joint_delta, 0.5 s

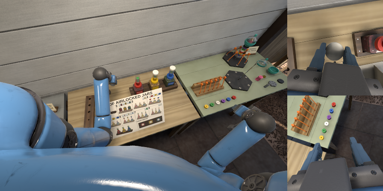R joints 30 -1 138 0 -94 1, 447 -428 317, 58 -34 -74, -52 -86 -1, 68. L joints 18 7 113 2 -94 -5, 533 354 215, 43 10 -90, 21 -98 -1, 43. Torso joints 828. Base. Camera 95 16 887, 49 12 -86, 24 -97 0

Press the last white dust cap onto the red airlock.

R500500500501500500501 L357581470498450516489 B500500500
